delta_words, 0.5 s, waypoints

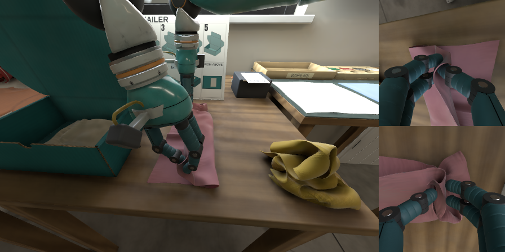R -7 195 377, 0 100 -1, -1 1 100, 10, tips 0 -15 145, 12 13 146, -12 12 146. L -9 195 148, 29 95 -8, -92 30 27, 0, tips 0 1 145, 12 -7 147, -12 -3 147. Base. Head -12 38. Camera 240, 0 61 79, 100 0 0

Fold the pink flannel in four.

R right 2 up 9 away 3 close 2t500503499i500499499m500499499 Lt500478486i500519491m500517490 B500500500
